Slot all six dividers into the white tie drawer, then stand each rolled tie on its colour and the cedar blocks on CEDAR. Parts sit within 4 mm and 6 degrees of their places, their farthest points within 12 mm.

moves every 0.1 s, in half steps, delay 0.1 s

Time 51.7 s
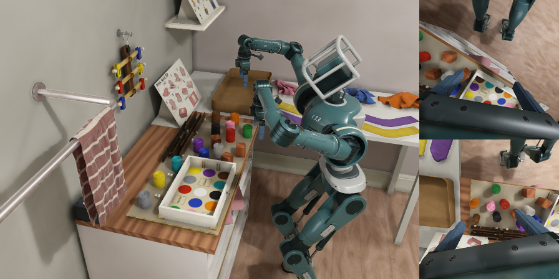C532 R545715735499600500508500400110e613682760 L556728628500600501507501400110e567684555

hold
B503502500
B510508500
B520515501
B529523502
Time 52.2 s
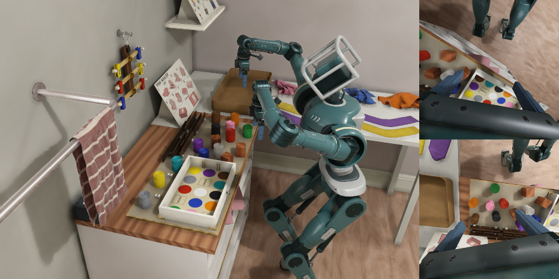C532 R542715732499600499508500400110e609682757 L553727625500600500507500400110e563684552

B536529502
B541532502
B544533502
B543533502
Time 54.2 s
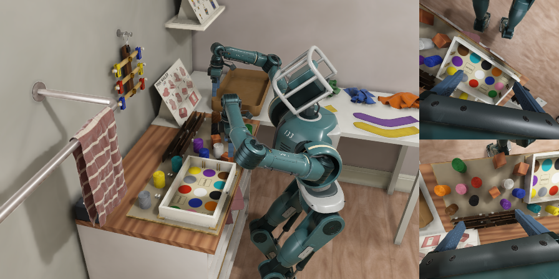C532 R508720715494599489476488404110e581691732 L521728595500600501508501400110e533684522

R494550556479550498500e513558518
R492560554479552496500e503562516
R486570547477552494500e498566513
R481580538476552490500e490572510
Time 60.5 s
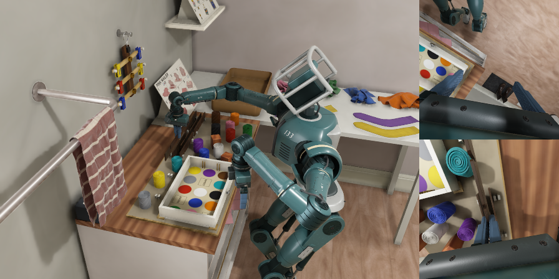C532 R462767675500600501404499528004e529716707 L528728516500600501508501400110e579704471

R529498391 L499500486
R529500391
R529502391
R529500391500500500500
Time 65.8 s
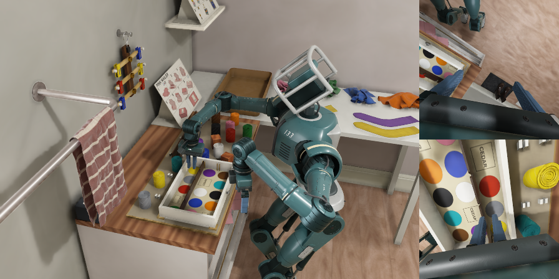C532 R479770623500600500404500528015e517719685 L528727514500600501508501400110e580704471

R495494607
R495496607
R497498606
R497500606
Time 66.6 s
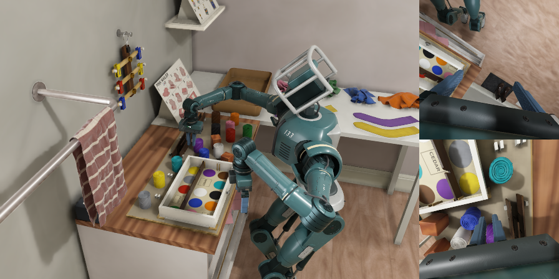C532 R477769671500600500404500528015e538718716 L528727514500600501508501400110e580704471

R495504607
R495504607
R495506607
R495508607e528492521
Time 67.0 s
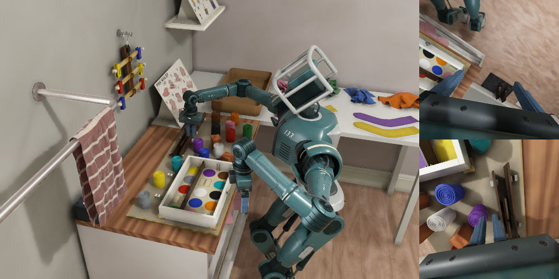C532 R476770694500600500404500528015e546718722 L528727514500600501508501400110e580704471

R495508607
R495508607500500500500
R495510607
R496512598
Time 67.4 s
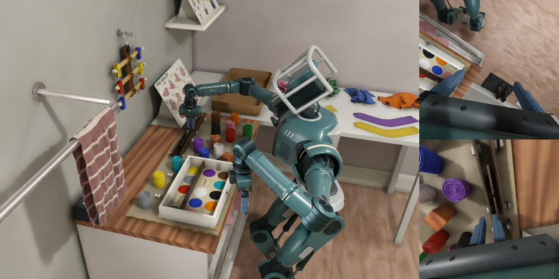C532 R476772717500600499404500528015e550717725 L528727514500600501508501400110e580704471

R497512582
R497510560
R498504531
hold
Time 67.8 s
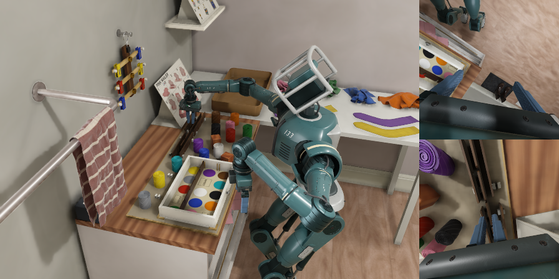C532 R475774730500600499404500528015e550718725 L528727514500600501508501400110e580704471

R500500498
hold
hold
R504510499500500500494
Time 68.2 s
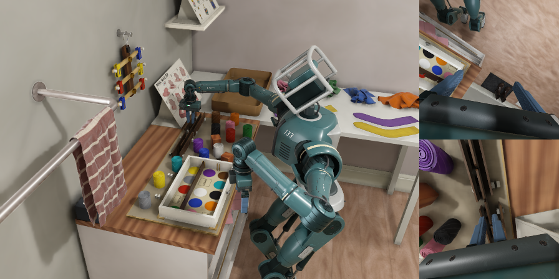C532 R475774730500600500404500528015e550718725 L528727514500600501508501400110e580704471

R506518499
R506524501
R502526502
R500530500
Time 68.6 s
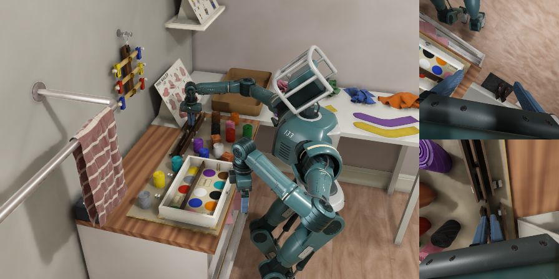C532 R476779730500600500404500528008e551719726 L528727514500600501508501400110e580704471

R500528498
R500516500
R500506500
hold
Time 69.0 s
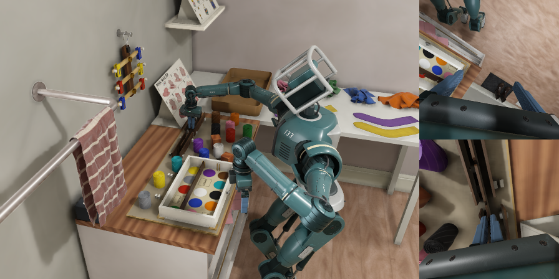C532 R476782730500600500404500528008e551721725 L528727514500600501508501400110e580704471

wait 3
R500502500
R498506500500502498500
R500510500
R500512500500500500500
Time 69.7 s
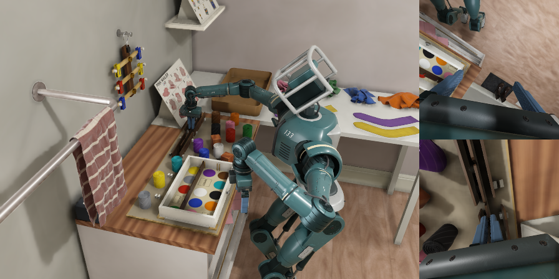C532 R476784730501600500404501528008e550721725 L528727514500600501508501400110e580704471

R500512500
R500512500
R500514500
R500512500
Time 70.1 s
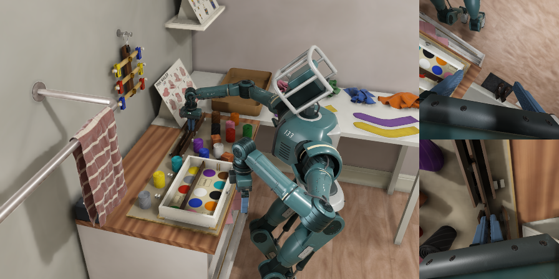C532 R476786730500600500404500528008e550722725 L528727514500600501508501400110e580704471

hold
R500502500
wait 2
R500500500500500500492
hold
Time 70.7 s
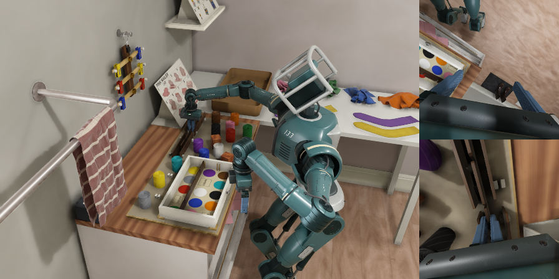C532 R476787730500600500404500528008e550722725 L528727514500600501508501400110e580704471

hold
hold
R500496500
R500476500
R499450496
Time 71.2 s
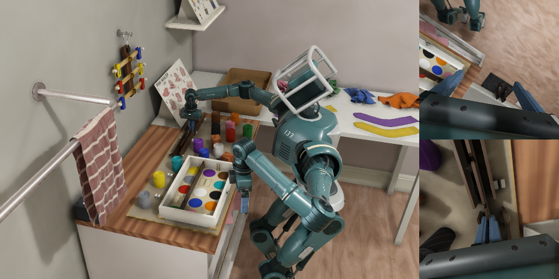C532 R476787730500600500404500528004e550722725 L528727514500600501508501400110e580704471

R501426484
R504414469502500500500
R510424441
R515444416
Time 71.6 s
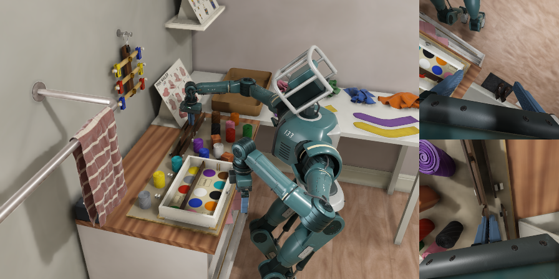C532 R476771725500600500404500528004e552717726 L528727514500600501508501400110e580704471

R518464401e498486502
R518474397
R517484395
R519490393
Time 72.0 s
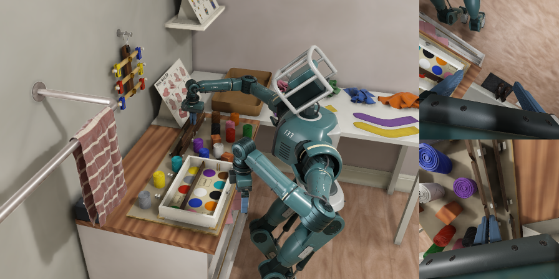C532 R480764704500600501404500528004e551715726 L528727514500600501508501400110e580704471

R519494393
R517496393
R517498393
R519500393e458496471
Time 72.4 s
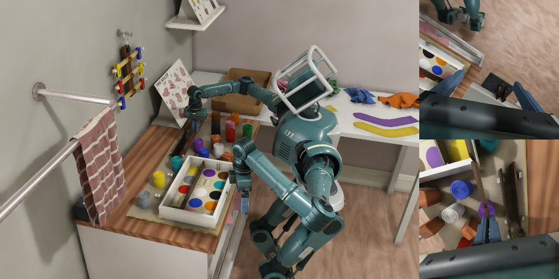C532 R483762682500600501404500528004e544716721 L528727514500600501508501400110e580704471

R519502395500500500500e457494465
R517502395
R517504395500500500500
R517506393
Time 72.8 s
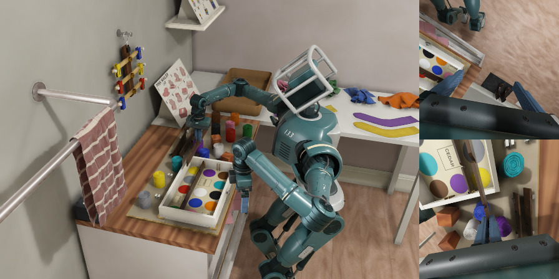C532 R487763659500600501404500528004e535715713 L528727514500600501508501400110e580703471

R517508393
R517508395
R517510395
R517510395
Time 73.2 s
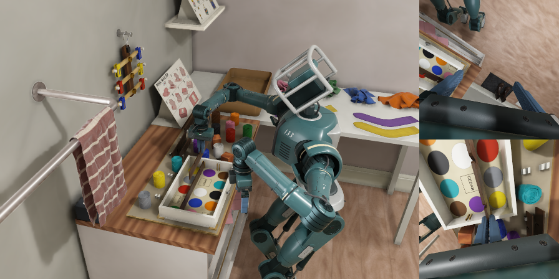C532 R491764637500600501404500528004e524717700 L528727514500600501508501400110e580703471

R517512395500500500500e457496418
R517512395e462498413
R517514395
R518514399
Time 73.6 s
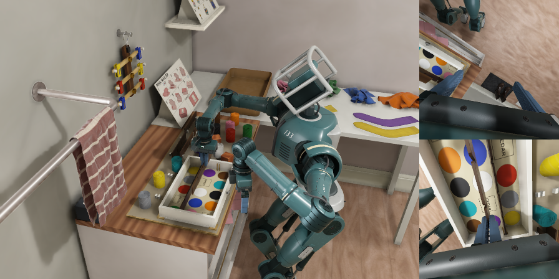C532 R494767617501600502404500528004e518716687 L528728514500600501508501400110e580704471

R515516418500498500500
R510512441
R505506471500500500500
hold
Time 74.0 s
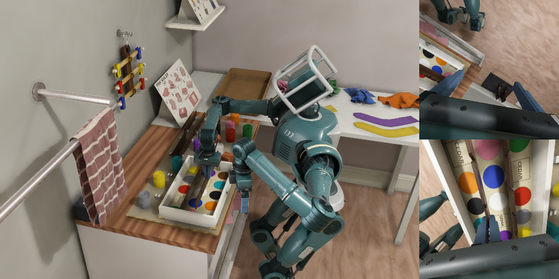C532 R497770598501600502404500528004e514718670 L528728514500600501508501400110e580704471

R500500500
hold
R500502500
R500508500
R502516500
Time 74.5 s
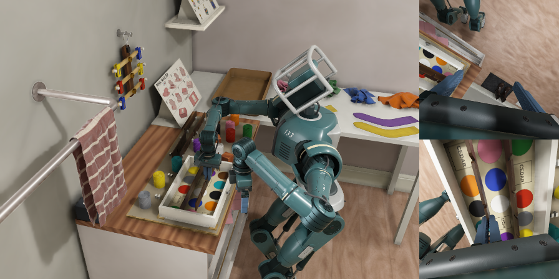C532 R497770598501600502404500528004e514719670 L528727514500600501508501400110e580704471

R502514498498500500500
R499508496
R500506498498500500500
R500512500496500501500
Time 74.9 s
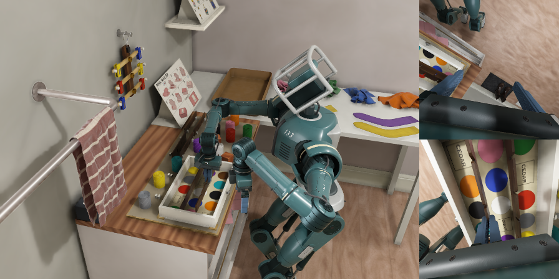C532 R497773598500600501404500528004e514720670 L528727514500600501508501400110e580704471

R500524502
R500530502
R500522500
R500510500
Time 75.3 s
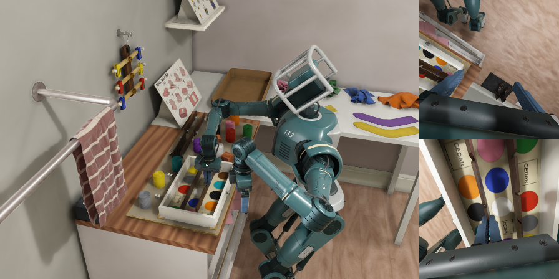C532 R497778598500600499404500528004e514723671 L528727514500600501508501400110e580704471

hold
hold
R500522500
R500544500
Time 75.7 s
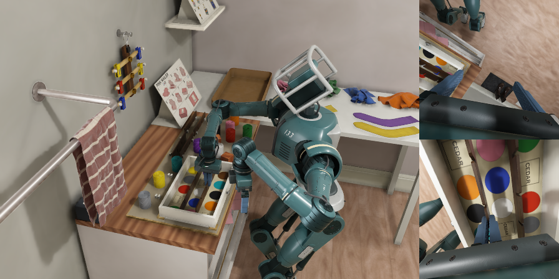C532 R497778598500600499404500528004e514723671 L528727514500600501508501400110e580704471

R500544500
R502528500
R500512500
hold
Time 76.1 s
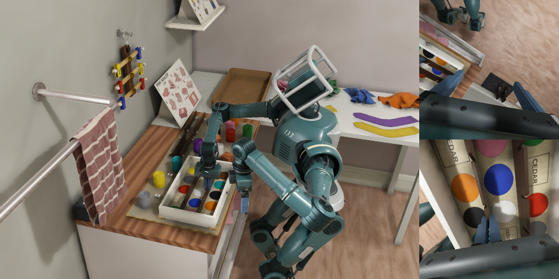C532 R497785598500600500404500528004e515726671 L528727514500600501508501400110e580704471

hold
R500500500
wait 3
R500500500500500500511
hold
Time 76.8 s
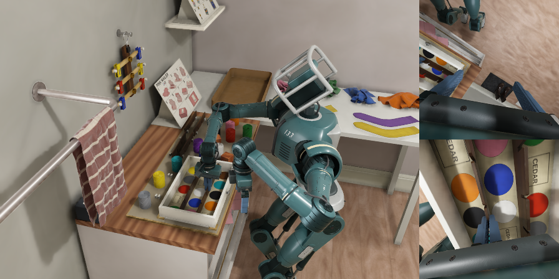C532 R497785598500600500404500528004e515726671 L528727514500600501508501400110e580704471

hold
hold
hold
R500482500
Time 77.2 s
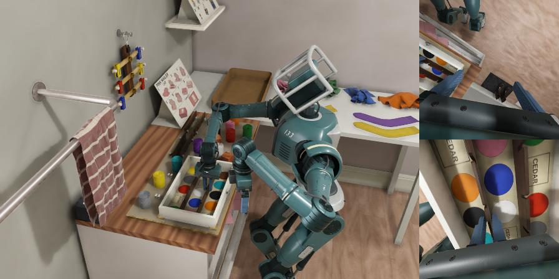C532 R497785598500600500404500528015e515726671 L528727514500600501508501400110e580704471

R498458502
R489446526
R476450557
R465466584
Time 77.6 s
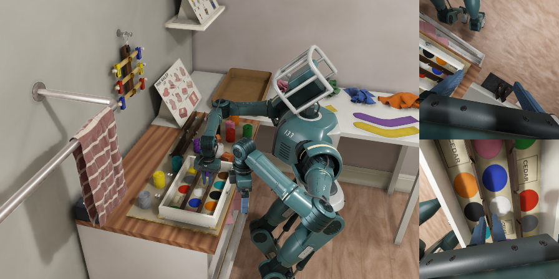C532 R495776604500600499404500528015e515721676 L528728514500600501508501400110e580704471

R459482597 L500500500
R456492604
R456494606
R456496606502498500500
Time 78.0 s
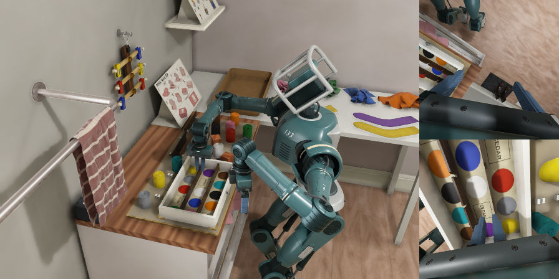C532 R486773625500600499404500528015e520720692 L528727514500600501508501400110e580704471

R456496604
R456498604
R456498604
R456500604
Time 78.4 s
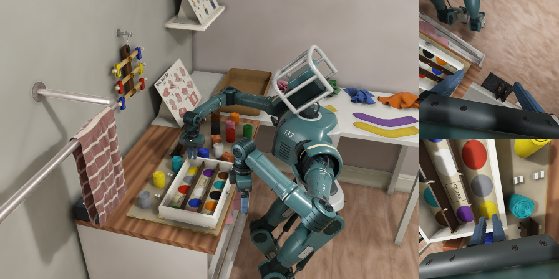C532 R477773647500600500404500527015e527719703 L528727514500600501508501400110e580704471

R456500604
R456502604
R456502604
R456502604
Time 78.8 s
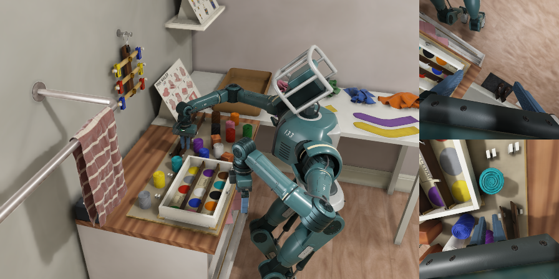C532 R468773669500600500404500527015e531719709 L528727514500600501508501400110e580704471

R456504604500498500500
R462506590
R469508573
R481506542
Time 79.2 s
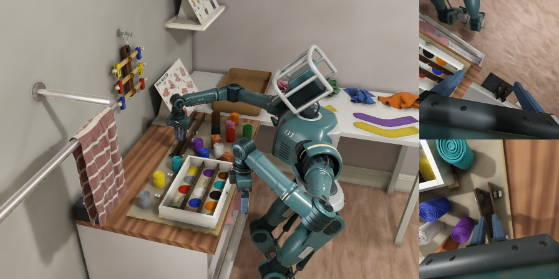C532 R460774689501600499404501526015e532719709 L528727514500600501508501400110e580704471

R493502516
hold
hold
hold
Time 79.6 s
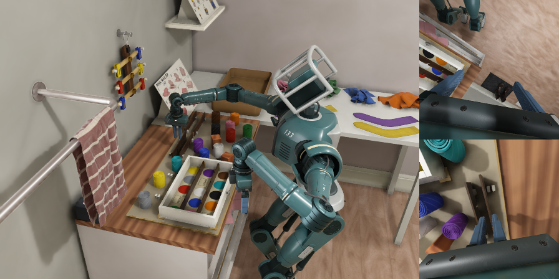C532 R459774691500600500403500526015e532719709 L528727514500600501508501400110e580704471

R500532498
R500564498500500502500
R500574500
R500558500
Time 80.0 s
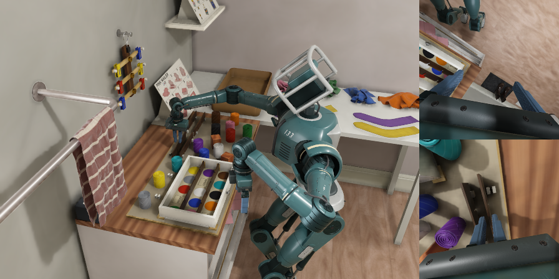C532 R459784690500600500404500526015e532723709 L528728514500600501508501400110e580704471

R500534500
hold
hold
hold
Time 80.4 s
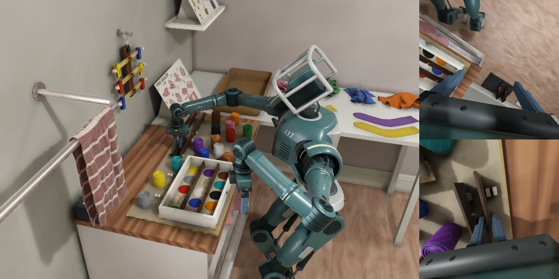C532 R459789690499600500403499526015e532725708 L528727514500600501508501400110e580704471

R500498500500502500485
hold
R500500500500500500500
hold
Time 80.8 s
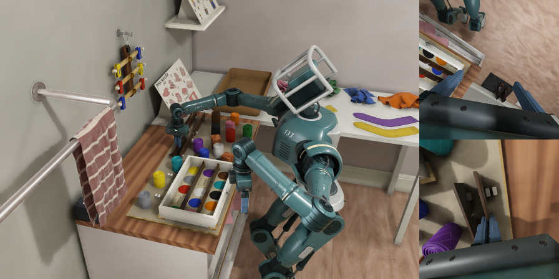C532 R459788690499600500404499527004e532725708 L528728514500600501508501400110e580704471

R500488500
R500464500e501480504
R502436489500492500500e499468504
R507418470502478500500
